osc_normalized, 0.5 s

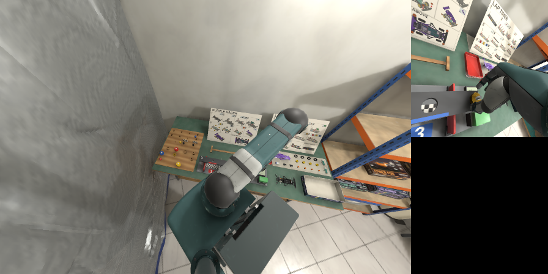R 62 -434 126, 0 1 -100, -2 -100 -1, 25, tips 7 16 125, 15 69 126, 7 44 74. Base. Camera -7 126 1053, 45 -39 -80, -65 -76 0

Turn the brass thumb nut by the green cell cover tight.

[-0.055, 0.196, -0.012, -0.013, -0.002, -0.039, 0.65, 0.000, -0.001, -0.001, 0.000, 0.000, 0.000, 0.000, 0.000, 0.000, 0.002, 0.000, 0.003]
